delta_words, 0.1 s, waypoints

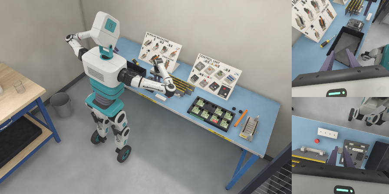R 153 1404 1430, 1 100 0, -87 1 50, 21. L -223 1254 1695, 58 82 0, 0 0 -100, 48. Base. Camera 1505, 3 74 67, 100 -4 0

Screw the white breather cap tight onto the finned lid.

R left 14 down 1 away 27 ccw 11 close 21 L right 0 tipaway 0 B500500500
